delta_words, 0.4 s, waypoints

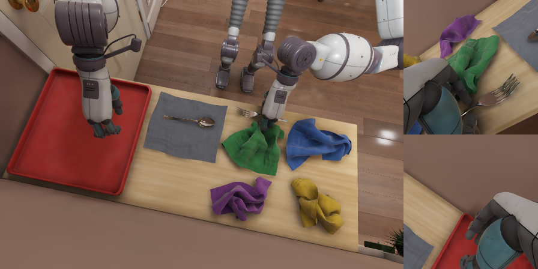R -222 593 224, -1 100 0, -14 0 -99, 30, tips 21 33 153, 30 83 155, 6 83 154. L 251 765 303, 0 100 1, 17 -1 99, 7, tips 24 -39 133, 26 -78 135, 8 -54 93. Base. Camera 765, 3 96 29, 100 -3 0

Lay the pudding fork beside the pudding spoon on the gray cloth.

R right 0 close 1t500500500 L down 1 tipaway 0 close 7t500495500i501505500m500500500
